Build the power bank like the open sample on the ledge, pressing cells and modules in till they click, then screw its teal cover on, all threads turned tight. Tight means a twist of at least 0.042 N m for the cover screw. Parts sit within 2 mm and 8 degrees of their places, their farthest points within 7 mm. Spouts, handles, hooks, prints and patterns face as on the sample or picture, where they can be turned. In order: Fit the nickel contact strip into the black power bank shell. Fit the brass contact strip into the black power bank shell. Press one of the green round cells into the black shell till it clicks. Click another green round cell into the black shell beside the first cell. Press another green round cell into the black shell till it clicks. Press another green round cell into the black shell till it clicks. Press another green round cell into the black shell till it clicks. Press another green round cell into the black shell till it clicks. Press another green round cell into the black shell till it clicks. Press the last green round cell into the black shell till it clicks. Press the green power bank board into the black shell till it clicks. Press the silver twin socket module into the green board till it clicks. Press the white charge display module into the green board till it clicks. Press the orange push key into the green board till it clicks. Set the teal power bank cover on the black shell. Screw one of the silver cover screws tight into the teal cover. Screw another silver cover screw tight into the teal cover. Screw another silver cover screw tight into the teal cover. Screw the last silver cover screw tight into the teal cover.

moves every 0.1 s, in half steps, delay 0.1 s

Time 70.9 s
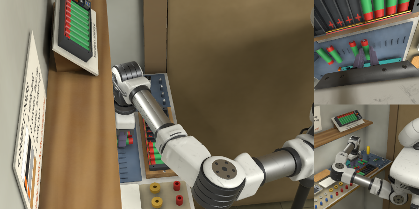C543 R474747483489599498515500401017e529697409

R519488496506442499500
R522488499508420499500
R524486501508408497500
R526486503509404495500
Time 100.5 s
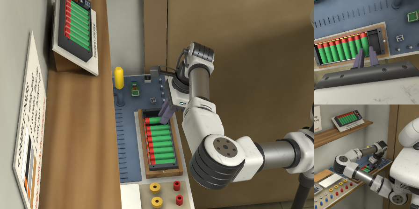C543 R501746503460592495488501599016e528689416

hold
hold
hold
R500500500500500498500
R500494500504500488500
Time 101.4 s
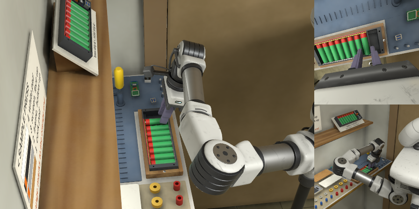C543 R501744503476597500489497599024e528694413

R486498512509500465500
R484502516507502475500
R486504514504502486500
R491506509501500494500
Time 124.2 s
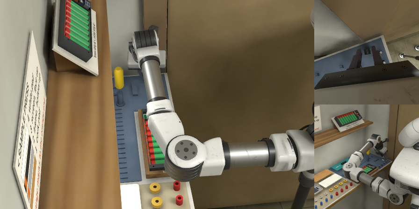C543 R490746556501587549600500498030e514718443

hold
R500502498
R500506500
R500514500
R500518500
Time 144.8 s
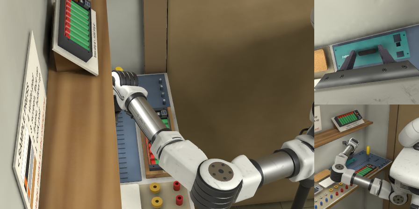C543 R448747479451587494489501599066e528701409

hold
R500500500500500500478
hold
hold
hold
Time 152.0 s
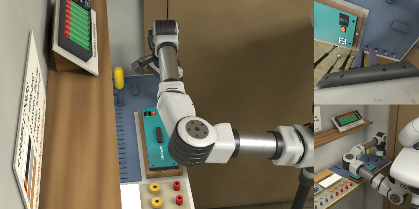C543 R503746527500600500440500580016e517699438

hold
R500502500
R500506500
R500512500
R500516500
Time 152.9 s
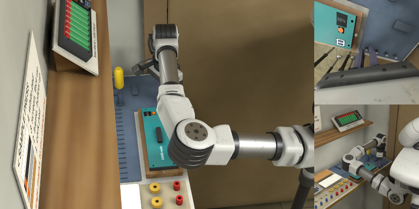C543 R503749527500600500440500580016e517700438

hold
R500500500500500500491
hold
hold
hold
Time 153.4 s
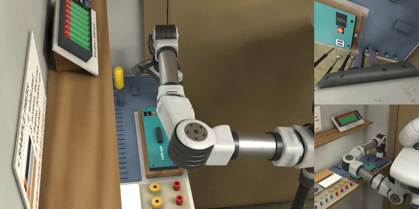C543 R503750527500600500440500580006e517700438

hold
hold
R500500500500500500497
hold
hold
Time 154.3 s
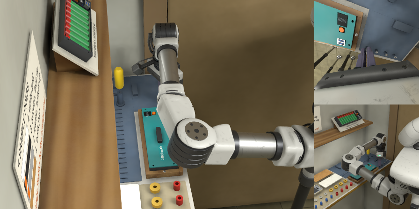C543 R503747527500600500440500580005e517699438

R499482494500496500500
R496484485500490500500
R491476464500480500500
R487468444500470500500
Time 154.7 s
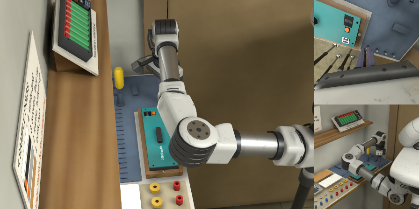C543 R502743523500600500435500576006e518697435

R486470424500460500500
R485478413498456498500
R484486407498456498500
R486490405500456500500e536498422
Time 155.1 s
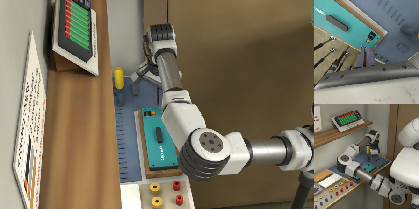C543 R499738506500600499415501553006e524693421

R486492405500456500500
R484494405500456500500
R486500405498456500500
R488504406498456500500
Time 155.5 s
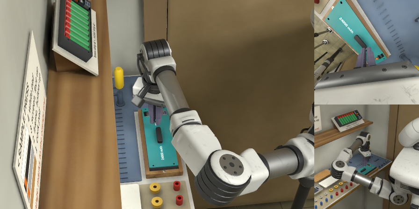C543 R497737486500600500403500523006e533693405

R492510404500456500500
R496516407500456500500e551514436
R499518415500460500500e547514446
R499518427500466500500
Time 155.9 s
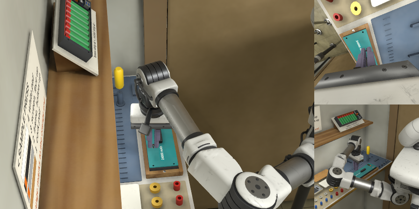C543 R496740467500600500400500492006e544695392

R500512450498478500500
R500508472498486500500
R499502490
hold
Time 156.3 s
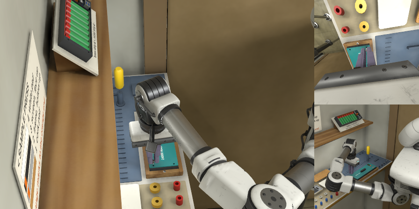C543 R496742460500600499402500480006e548695388

R500500500
hold
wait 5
R500502500
R500504500
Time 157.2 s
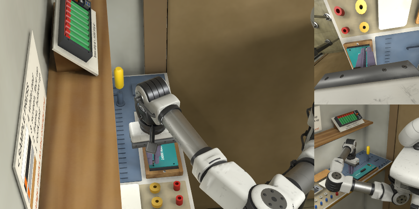C543 R496742460500600499402500480006e548695388

R500506498
R502508498
R502510500
R500510500
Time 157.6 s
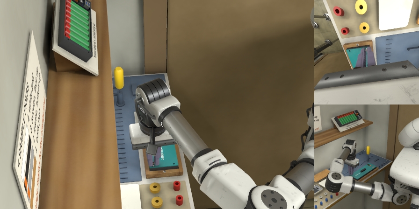C543 R496743459500600499402500480006e549695387

R500510500
hold
R500504500
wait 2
R500502500500538498500
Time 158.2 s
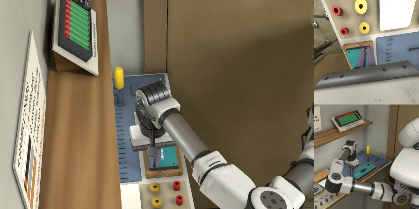C543 R496744459500600499402500480006e548696387

R500502500500576498500
R500502500500604500500e490536497
R500502500502618500500e498512498
R500502500500624500500
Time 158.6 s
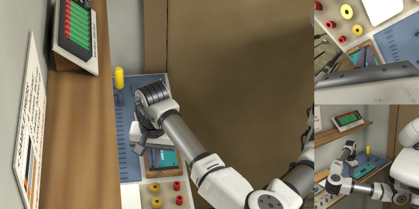C543 R496744459500600499406500535006e547700387

R500502500500626500500
R500502500500626500500e500496502
R500502500500624500500
R500502500500624500500e498508500
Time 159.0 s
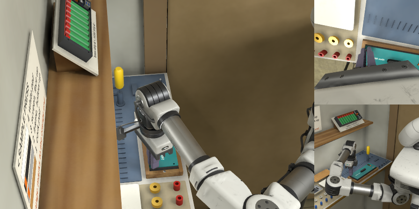C543 R496744459500600499470501595006e547700387

R500502500500626500500e502496500
R500502500500626500500
R500502500500624500500e502498498
R500502500500624498500e500498500
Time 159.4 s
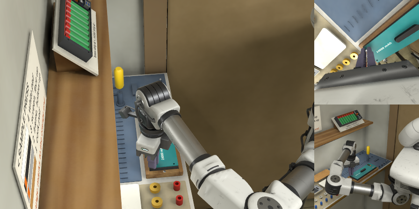C543 R496744459500600500555500583006e547700387

R500502500500624500500
R500502500500626500500e502498498
R500502500500626500500e502494500
R500502500498624500500
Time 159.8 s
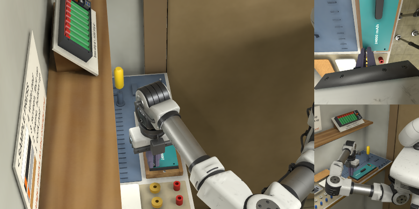C543 R496744459500600500600500509006e548700387

R498502500500624500500e498500502
R498502500500626500500e500498500
R500502500500626500500
R498502500500624500500e500496502
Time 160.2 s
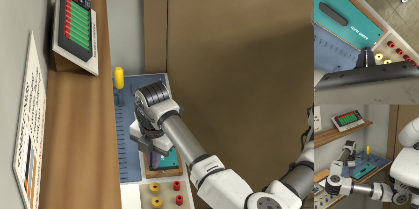C543 R496745459500600500569499428006e547701387

R498502500500624500500
R498502500500624502500e498508500
R498502500500624502500e502496500
R498502500500612500500
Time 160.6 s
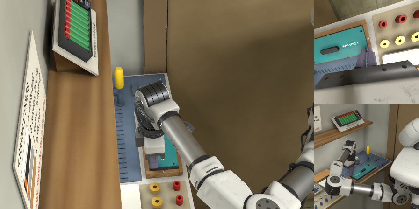C543 R496745459501600500487500401006e547701387

R498502500500594500510
R498502500500558500506
hold
R498502500500504502500
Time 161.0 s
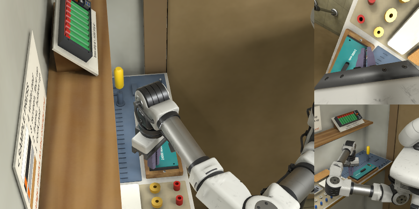C543 R496745459501600500436500423007e546703387

R500502502500494502500
R500500502500462500500
R500498500500426500500e508470501
R500498500500398500500
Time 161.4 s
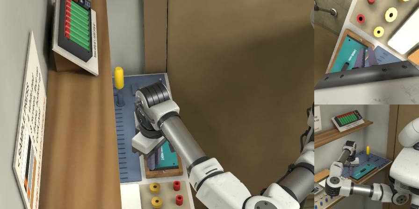C543 R496745460501600500451500413012e547700387

R502498500500384500500
R500500500500376500500
R500500500500374500500
R500500500500376500500
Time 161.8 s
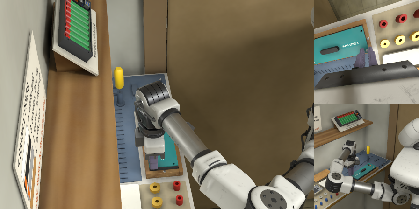C543 R496745459500600499531499405012e549692388

R500500500500376500500
R500500500502376500500e506488501
R500500500502374500500e504496499
R500500500500374500500e496512498
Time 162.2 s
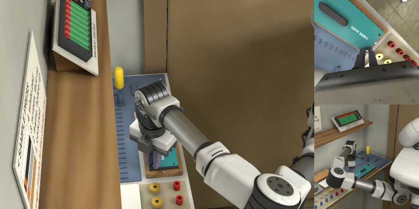C543 R496745460500600500594500465012e551688388

R500500500500376500500
R500500500500376500500e500502500
R500500498500376500500e502496500
R500500500500376500500e496508499
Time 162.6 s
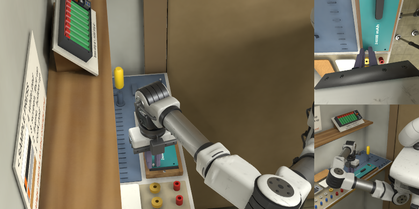C543 R496745459500600500586500551012e551688388

R500500500500374500500e500500500
R500500500500374500500e500500500
R500500500500376500500e500498500
R500500500500376500500e502492502
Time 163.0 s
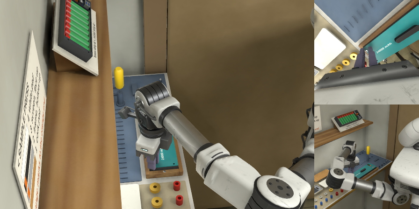C543 R496745459500600500513500599012e551689388

R500502500500376500500e500502500
R500500500500374500500e500498502
R500500500500374500500e498508498
R500500500500376500500
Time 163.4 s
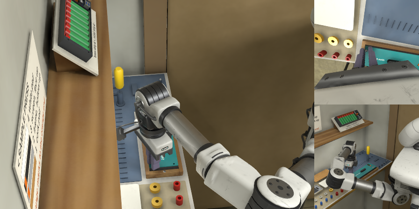C543 R496745459500600500431500572012e551688388

R500500500500378500488e498504500
R500498500500388500500e498502500
R500500500500406500500
R500500500500442500500
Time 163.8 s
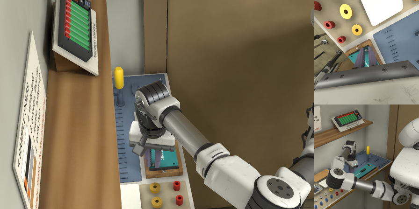C543 R496745459500600500400500498006e551687389

hold
R500500500500496500500
hold
hold
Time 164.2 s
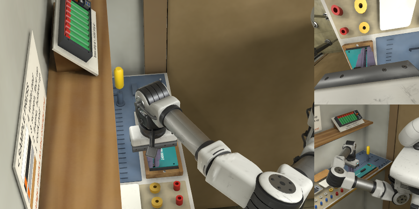C543 R496745459500600500402500480005e552686389

hold
R500502500500538500500
R500502500500578500500
R500502500500604500500e487542492
R498502500500618500500
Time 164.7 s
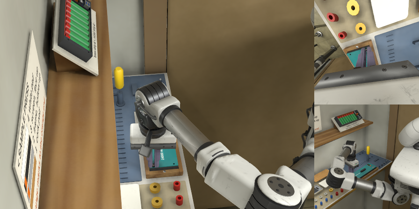C543 R496745459500600500401501515005e550691388

R498502500500624500500
R498502500500624500500
R498502500500624500500
R498502500502626500500
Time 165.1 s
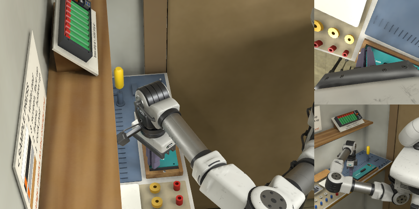C543 R496745459501600499449501586005e548698387

R498502500502626500500e498514498
R498502500500626500500
R498502502500626502500e496510501
R498502502502624500500e502494500
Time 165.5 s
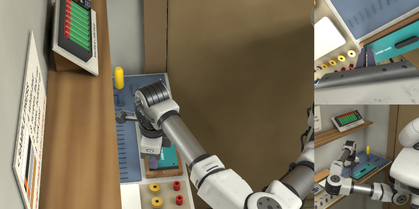C543 R496745459501600499536501593005e547701387

R498502502502624500500
R498502502500624500500e498506500
R498502502500626500500e502496498
R498502502500626500500
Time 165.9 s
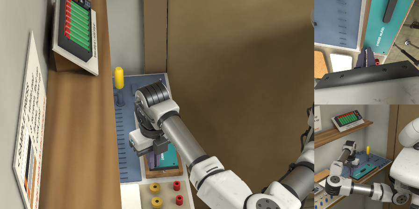C543 R496745459501600499595500531005e547700387

R498502502502626500500e500502500
R500502502502624500500e502496500
R500502500500624500500
R500502500500624500500e500500500
